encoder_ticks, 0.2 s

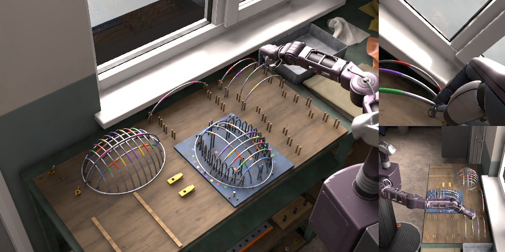R joints 99 22 -111 48 86 -33 28, 753 -141 142, 27 4 -96, 95 14 27, 0, tips 13 30 105, 14 43 105, 5 37 56, -8 34 50, -18 34 45. Torso joints 614. Base. Camera -387 679 1269, 62 -29 -73, -40 -92 3
3177,2297,782,2595,3028,1673,2369,0,13,30,105,14,43,105,5,37,56,-8,34,50,-18,34,45,614,0,0,2048

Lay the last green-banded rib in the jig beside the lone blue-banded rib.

3184,2295,775,2592,3043,1671,2361,0,14,39,103,15,39,103,5,37,56,-8,35,50,-18,34,45,614,0,0,2048
